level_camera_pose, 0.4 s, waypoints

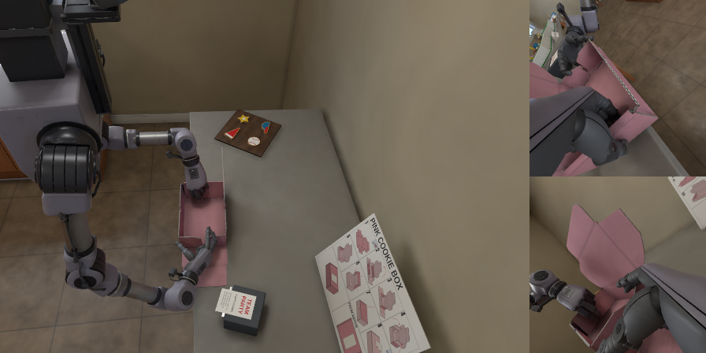R -152 1177 701, -38 14 92, 91 -15 40, 96, tips 15 -12 123, 26 105 125, 5 106 125, -11 40 66, -27 38 60. L -166 1213 942, 21 94 25, -14 -23 96, 22, tips 15 -33 123, 23 -72 125, 5 -70 124, -11 -41 65, -27 -37 58. Base. Camera 1252, 6 76 65, 100 -8 0
R462794425462514592591485540096t500500500i500500500m500500500r500500500l500500500 L459803486521594525486477596022t500500500i500500500m500500500r500500500l500500500 B500500500

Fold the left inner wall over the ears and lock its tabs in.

Ri500501500m500500501r500500501 L458803487521594526486477596004t503474490i499511498m500512497r500500497l500499496
